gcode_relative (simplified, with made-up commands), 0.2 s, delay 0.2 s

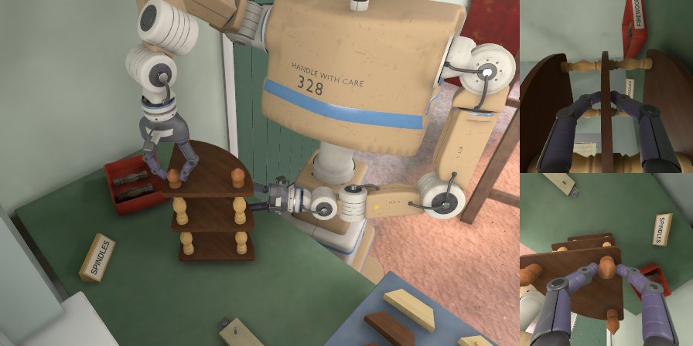R 435 -229 290, -1 0 -100, 33 -94 -1, 24, tips 0 -19 146, 0 21 147. L 304 -179 137, 36 -93 1, 0 0 -100, 5, tips 0 11 145, 0 -11 145. Base. Camera 870 202 802, -67 -35 -66, -46 89 0

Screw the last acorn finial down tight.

T1 G91 G1 X0.5 Y-0.4 Z0.4 A0.1 B0.1 C-23.2 S5.1
T1 M100 (thumb) 0.0 3.5 -2.8
T1 M100 (index) 0.0 -4.1 -3.7
T2 G91 G1 X0.0 Y0.0 Z0.0 A0.0 B0.0 C0.0 S0.0
